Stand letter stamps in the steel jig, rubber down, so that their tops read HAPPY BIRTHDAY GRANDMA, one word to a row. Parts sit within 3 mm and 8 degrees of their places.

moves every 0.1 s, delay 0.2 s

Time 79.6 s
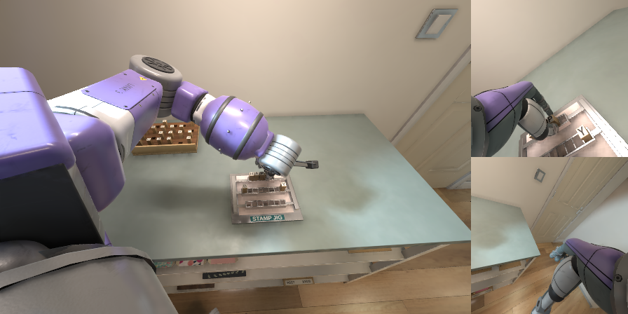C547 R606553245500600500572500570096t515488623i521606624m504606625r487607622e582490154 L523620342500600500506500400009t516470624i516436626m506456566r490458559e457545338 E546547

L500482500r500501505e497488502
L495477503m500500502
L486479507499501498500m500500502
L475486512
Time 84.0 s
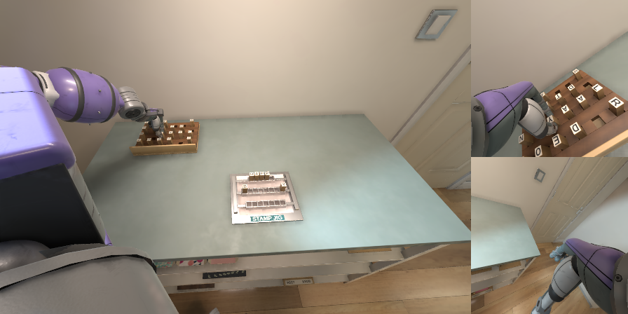C547 R607553245500600500572500570096t515488623i521606624m504606625r487607622e583490154 L423620393500600500507499400003t515467624i516442625m507457573r490459564e400531311 E546547

L500484500t501491497m500500497
L500475500m500500497r500500497e491498488
L502470499500501500500
L508474496500506500500t501492498m500500497r500499497
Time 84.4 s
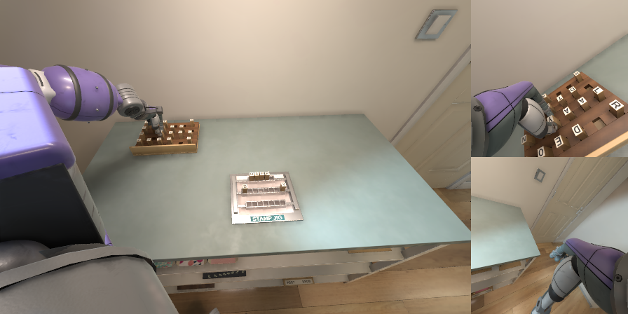C547 R607553245500600500572500570096t515488623i521606624m504606625r487607622e583490154 L423617393500600500507500400002t515467624i516442626m507456569r490459561e398530309 E546547

L516481492500514500500
L525489487500523500500
L533493483500529500500m500500497r500499498
L541496480500535500500e498500497
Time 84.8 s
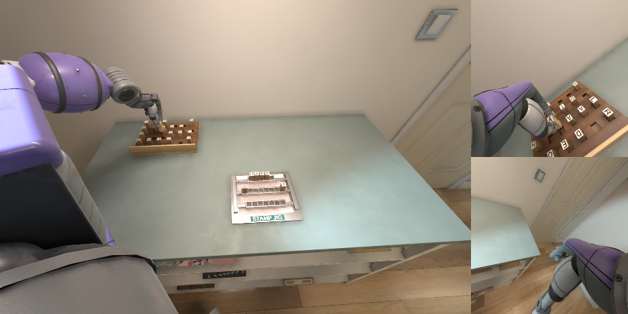C547 R607553245500600500572500570096t515488623i521606624m504606625r487607622e583490154 L428605390500600500492500400002t515467624i516442626m507456566r490459558e394527303 E546547

L544498478500538500500e501504502
L547499477500541500500t502492498m500499499r500499499e504504506
L546501477499540500500e508507512
L547501477499540499500e511509516
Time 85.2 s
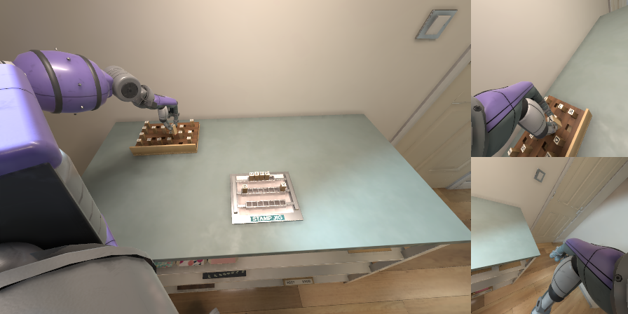C547 R607553245500600500572500570096t515488623i521606624m504606625r487607622e583490154 L443603383500600500449500414002t515467624i516442626m507456563r490458556e394528303 E546547

L547500477499541499500e514509520
L546500477499541500500
L546500477500540500500
L546501476500540500500
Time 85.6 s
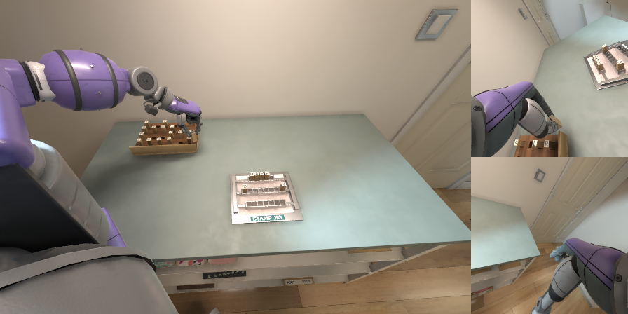C547 R607553245500600500572500570096t515488623i521606624m504606625r487607622e583490154 L466603371500600500406500466003t516467624i516442626m507455563r490457555e401531312 E546547

L546500477500540500500
L546500477499540500500
L546500477499540500500
L546500478500540500500
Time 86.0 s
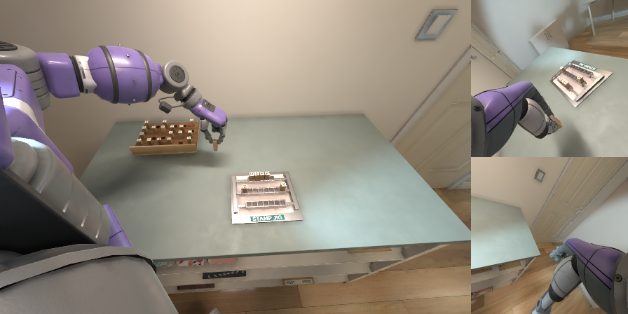C547 R607553245500600500572500570096t515488623i521606624m504606625r487607622e583490154 L486603361500600500403500526003t516467624i516442626m507455563r490457555e415533325 E546547

L546501477500540500500e553501525
L545502477500539499500e558501522
L545503478500538499500e561503517
L542506479501536500500
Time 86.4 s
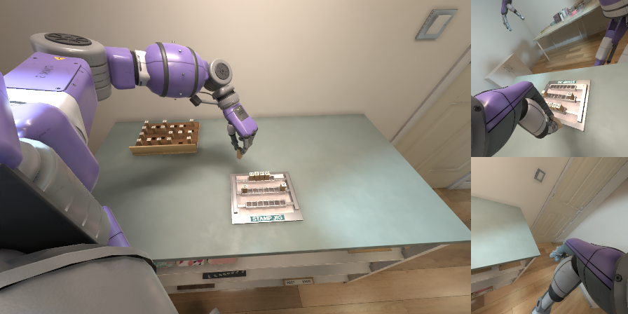C547 R606553245500600500572500570096t515488623i521606624m504606625r487607622e583490154 L506603351500600500435500576003t516467624i516442626m507455563r490457555e438533336 E546547

L536507481501531500500
L528506485500524500500
L519505491500517500500
L510503495500510500500
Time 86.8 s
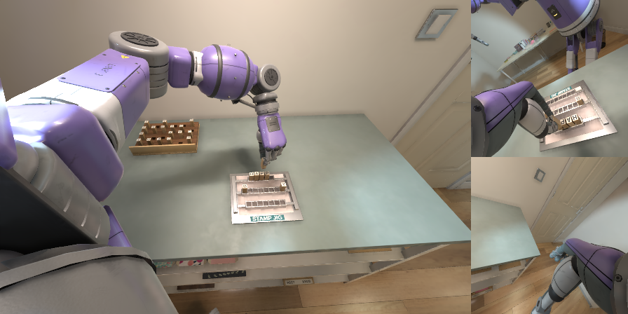C547 R606553245500600500572500570096t515488623i521606624m504606625r487607622e582490154 L523606342501600500481500598003t516467624i516442626m507455563r490457555e461536339 E546547

L505502498500504500500
L502501500500501500500
L500500500
hold
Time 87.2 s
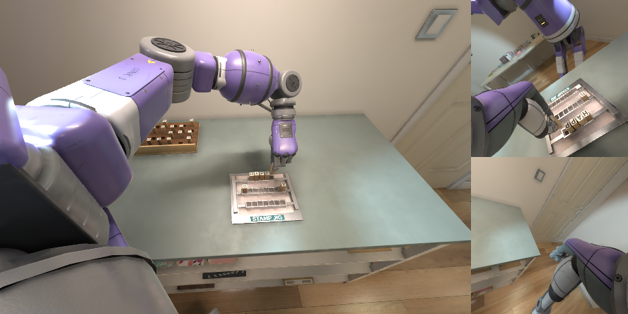C547 R606553245500600500572500570096t515488623i521606624m504606625r487607622e583490154 L527607340500600500494500600003t516467624i516442626m507455563r490457555e466537339 E546547

hold
hold
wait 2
Le502493500
Le506487501
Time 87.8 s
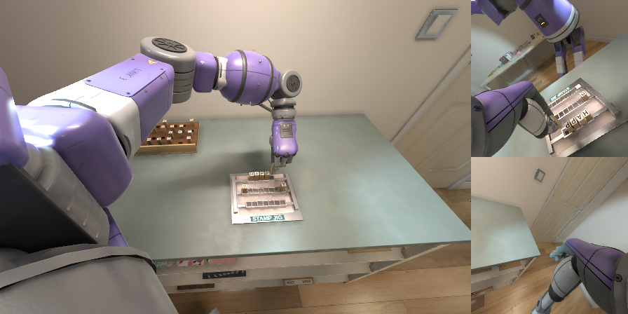C547 R606553245500600500572500570096t515488623i521606624m504606625r487607622e583490154 L527607340500600500494500600003t516467624i516442626m507455563r490457555e466537339 E546547

Le507486501
Le506485500
L500499500500501500500e507484499
Le509485499
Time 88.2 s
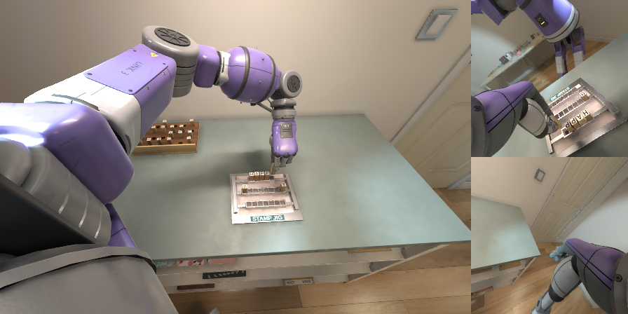C547 R606553245500600500572500570096t515488623i521606624m504606625r487607622e583490154 L527607340500600500494500600003t516467624i516442626m507455563r490457555e468533339 E546547

hold
Le503494499
hold
hold
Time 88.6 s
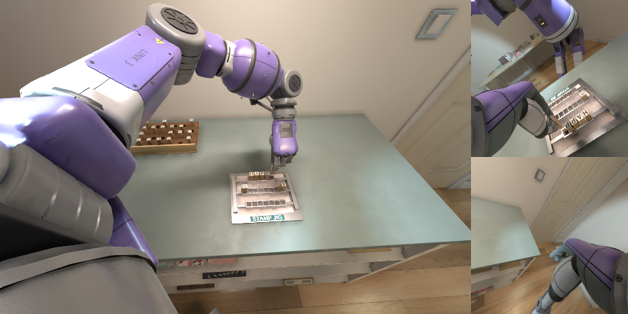C547 R606553245500600500572500570096t515488623i521606624m504606625r487607622e582490154 L527607340500600500495500600003t516467624i516442626m507455563r490457555e470527339 E546547

hold
hold
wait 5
L501503501
L501506502
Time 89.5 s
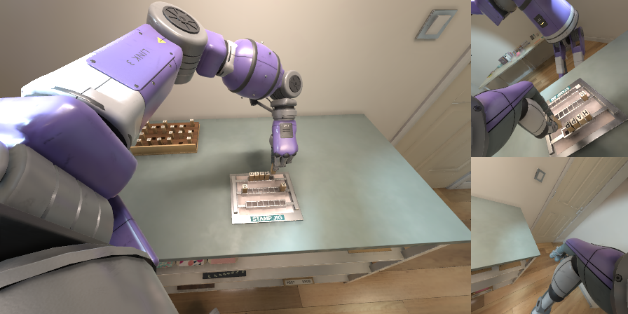C547 R607553245500600500572500570096t515488623i521606624m504606625r487607622e583490154 L527607341500600500495500600003t516467624i516442626m507455563r490457555e471527339 E546547

L501511502e501513500
L501515502e499518500
L500516501e500516500
L500514500e500511499
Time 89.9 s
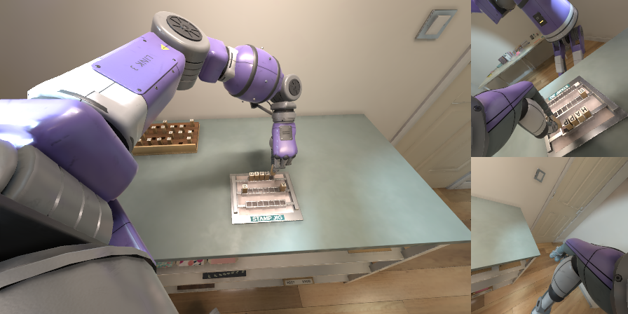C547 R607553245500600500572500570096t515488623i521606624m504606625r487607622e583490154 L528612341500600500495500600003t516467624i516442626m507455563r490457555e472532339 E546547

L500512500
L500511500
L500510500
L501508500
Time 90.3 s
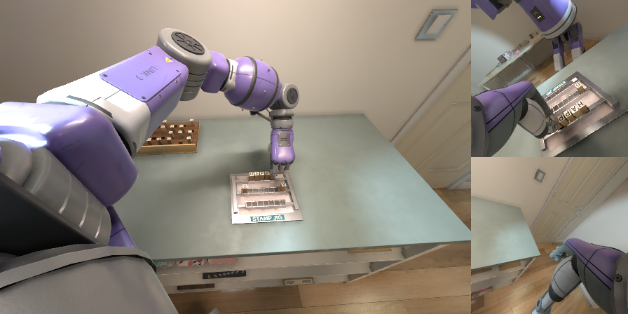C547 R607553245500600500572500570096t515488623i521606624m504606625r487607622e583490154 L528617341500600500495500600003t516467624i516442626m507455563r490457555e473536338 E546547

L500507500
L500504500
L500502500
hold
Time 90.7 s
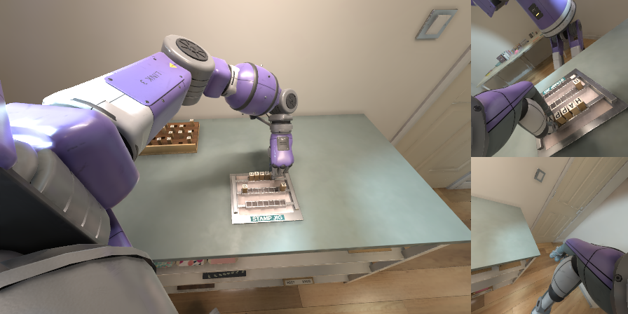C547 R607553245500600500572500570096t515488623i521606624m504606625r487607622e583490154 L528620341500600500495500600003t516467624i516442626m507455563r490457555e473538338 E546547

hold
Lt501496499i500504499
Lt499500500i500501500
Lt500501500i500499500
Lt500502500i500498500
Lt500502500i500498500
Lt500503500i500497500
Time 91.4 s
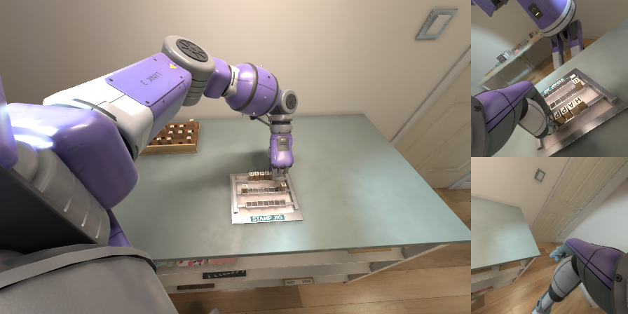C547 R607553245500600500572500570096t515488623i521606624m504606625r487607622e583490154 L528620341500600500495500600005t516469624i516441626m507455563r490457555e473538338 E546547

Li500495500m500500502r500501502
Lt499501500i499496500r500501505
Lm500501507r500501505
Lm500501504r500501505
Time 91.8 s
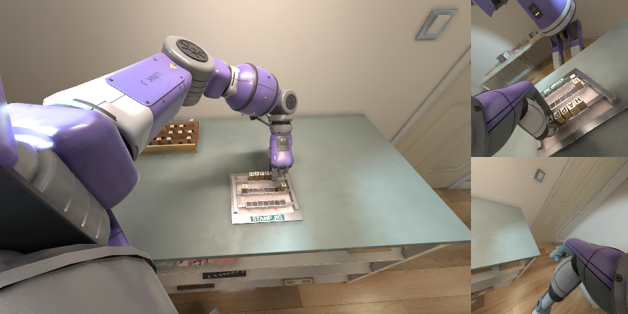C547 R607553245500600500572500570096t515488623i521606624m504606625r487607622e583490154 L528620341500600500495500600010t516471624i516436626m507455564r490458557e473538338 E546547

L500494500m500503505r500501505
L500482500m500501504r500501505
L495476503500496500500r500501504
L486479507500489500500
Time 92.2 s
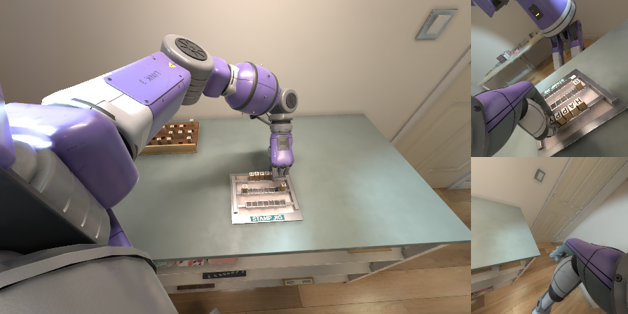C547 R607553245500600500572500570096t515488623i521606624m504606625r487607622e582490154 L528617341500600500494500600009t515471624i515435626m507458570r490459564e472536338 E546547

L474486514500482500500m499499502e463488503
L463490520500474500500e449493501
L455494525499467500500e439499496
L449498528499463500500m500499501
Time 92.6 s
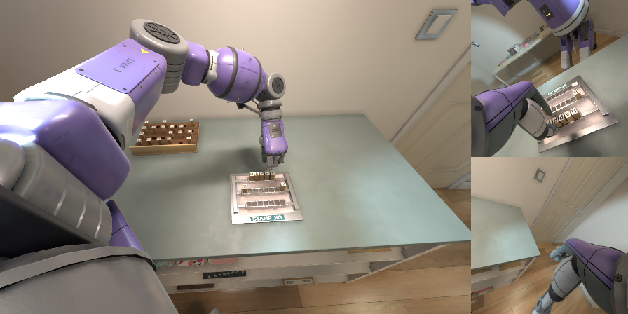C547 R607553245500600500572500570096t515488623i521606624m504606625r487607622e582490154 L520610346500600500474500597010t515471624i515435626m506457573r490460566e462532339 E546547

L445499530500461500500
L444500530500460500500
L446500530500460500500
L445500531500460500500
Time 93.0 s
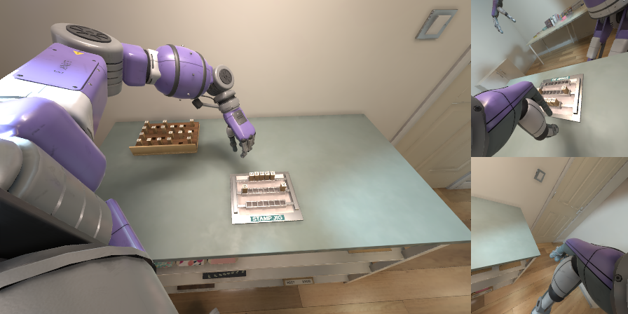C547 R607553245500600500572500570096t515488623i521606624m504606625r487607622e583490154 L495609360500600500422500562010t515471624i515435626m506456574r490460566e428532333 E546547

L446500530500461500500
L445500530500461501500
L444500531500460501500
L446500530501461500500e476502476
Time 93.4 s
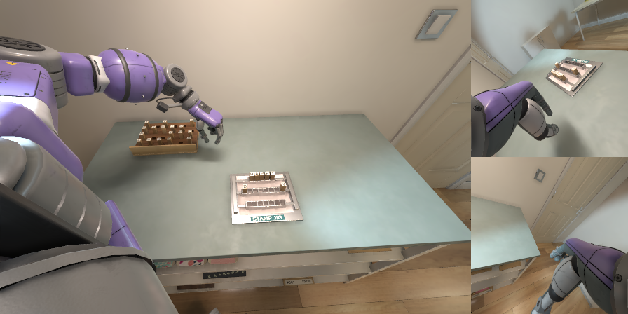C547 R607553245500600500572500570096t515488623i521606624m504606625r487607622e583490154 L473609371500600499401500513010t515471624i515435626m506456574r490460566e414533324 E546547

L445500530501461500500e479504478
L446501529500461500500e484502483
L446501530500460501500e489499488
L445500531500460501500
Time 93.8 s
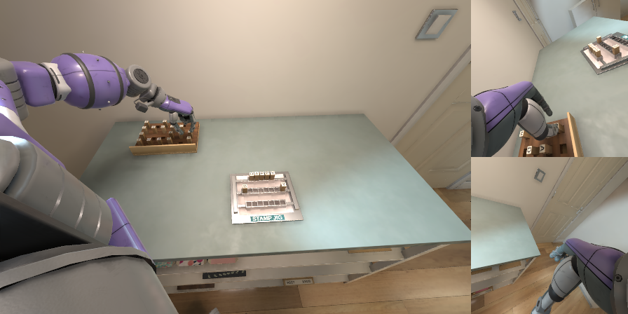C547 R606553245500600500572500570096t515488623i521606624m504606625r487607622e583490154 L449609384501600500410500456010t515471624i515435626m506456574r490460566e402533314 E546547

L445501531501460500500
L446505530501460501500
L448508530500462501500
L453511528500465501500
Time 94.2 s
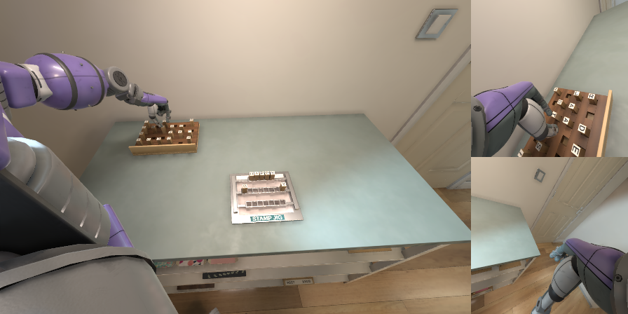C547 R606553245500600500572500570096t515488623i521606624m504606625r487607622e582490154 L422609399501600500459500409010t515471624i515435626m506456574r490460566e400532311 E546547

L462511523501471501500
L472510516501479501500
L483507510500488501500
L492505506500494501500
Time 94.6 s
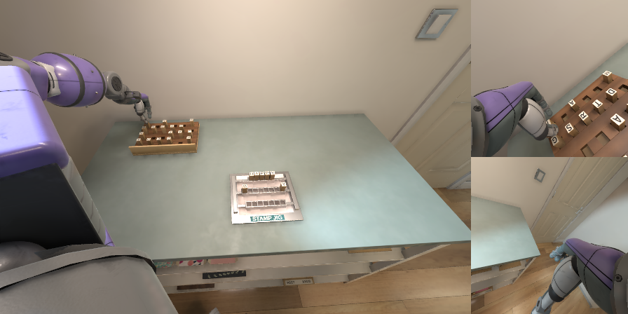C547 R606553245500600500572500570096t515488623i521606624m504606625r487607622e582490153 L405613408501600500501500400010t515471624i515435626m506456574r490460566e406533317 E546547

L498503503500497501500
hold
L500500500500500500500
hold
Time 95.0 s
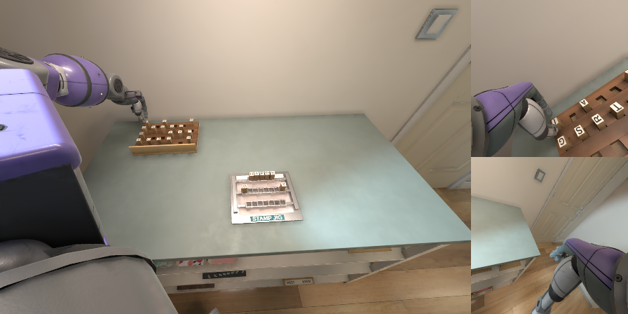C547 R606553245500600500572500570096t515488623i521606624m504606625r487607622e582490154 L402615410500600500507500400010t515471624i515435626m506456574r490460566e408534319 E546547

hold
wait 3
L501506501
L501512501
L501513501
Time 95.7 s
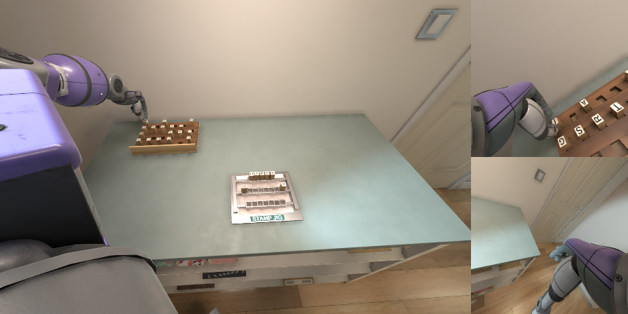C547 R606553245500600500572500570096t515488623i521606624m504606625r487607622e582490154 L402615410500600500507500400010t515471624i515435626m506456574r490460566e408534320 E546547

L500509501t500497500i500504500
L500505500t500495500i500506500
Lt500495500
Lt500497500i500502500
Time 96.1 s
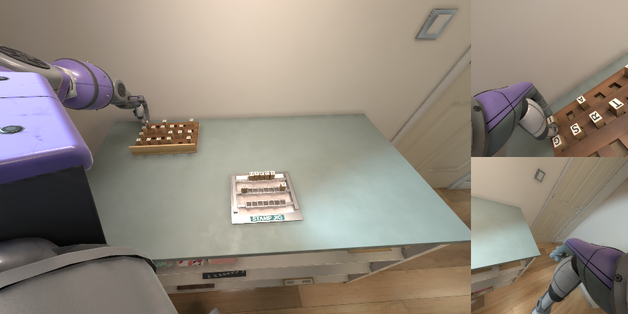C547 R606553245500600500572500570096t515488623i521606624m504606625r487607622e582490154 L403619410500600500507500400008t515470624i515437626m506456574r490460566e411536321 E546547

Lt500496499i501506498m500500499r500500499
Lt501492497i502510496m500500497r500500497
L500499500
L500492500t500491497m500500497r500500497
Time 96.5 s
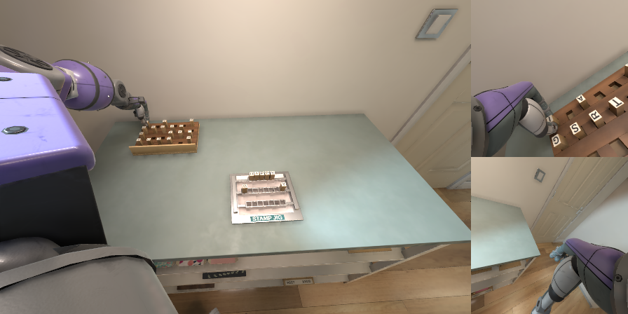C547 R606553245500600500572500570096t515488623i521606624m504606625r487607622e582490154 L403620410500600500507500400003t515467625i516441626m506456574r490460566e411536321 E546547

L500484500t501491498i501508498m500500497r500500497
L500475500m500500497
L502470499m500500497r500500497
L509474493
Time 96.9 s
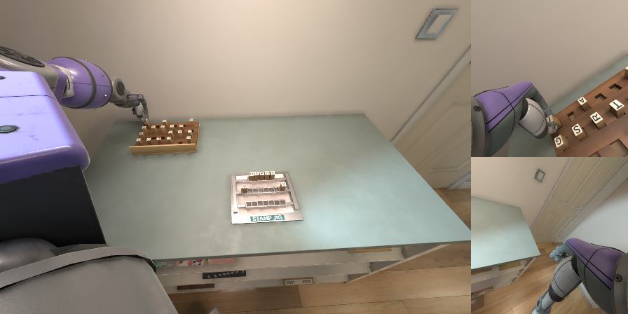C547 R606553245500600500572500570096t515488623i521606624m504606625r487607622e582490154 L403615410500600500507500400002t515466624i516442625m506456570r490460562e407533319 E546547

Re500499500 L518481486m500500497r500499497e482495482
L529488478e481496479
L538493472
L545496466m500500497r500499498
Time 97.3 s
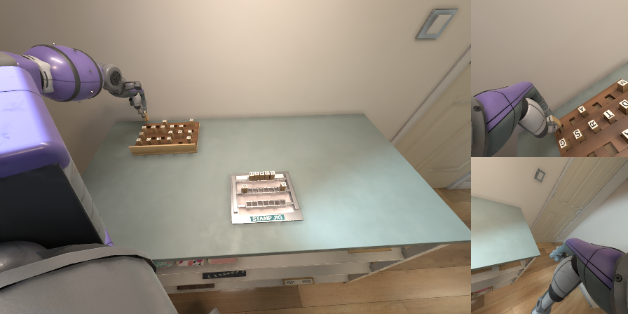C547 R607553245500600500572500570096t515488623i521606624m504606625r487607622e582489154 L408605406500600500507500400002t515466624i516442626m506456566r490459558e400531311 E546547

L550498462
L553500460e493499490
L552500461e496502494
L553501461499501499500e499502499
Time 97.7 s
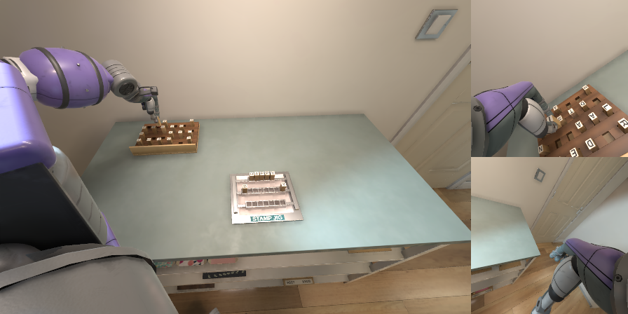C547 R607553245500600500572500570096t515488623i521606624m504606625r487607622e582490154 L428603391499600501507501400002t515466624i516442626m506456563r490458556e395529304 E546547

L553501462e505503507
L553501461
L551501461
L553500460
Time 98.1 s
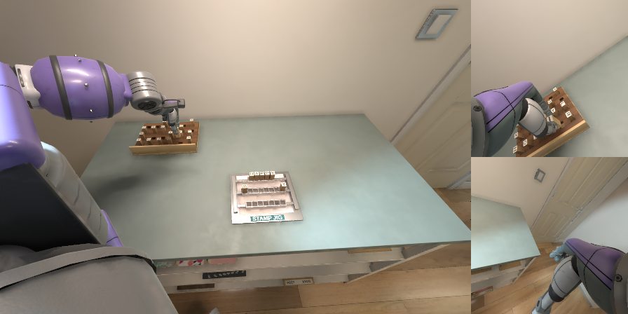C547 R606553245500600500572500570096t515488623i521606624m504606625r487607622e582490154 L451603374500600501507501400002t515466624i516442626m506456563r490458556e396529306 E546547

L552501461
L552501461
L552500462
L552502461e548509537
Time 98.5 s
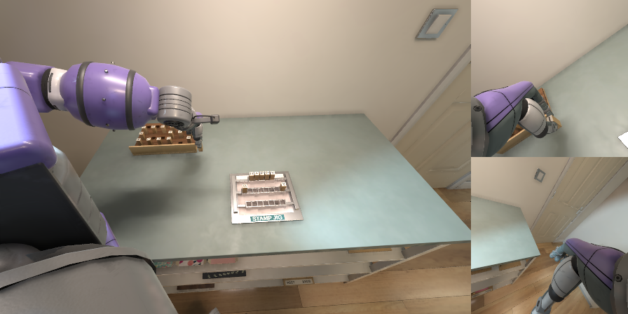C547 R606552245500600500572500570096t515488623i521606624m504606625r487607622e582489154 L471603359500600500506500400002t515466624i516442626m506456563r490458556e403531314 E546547

L550505462499501500500e555508535
L546506466
L541507469499501499500
L532506476
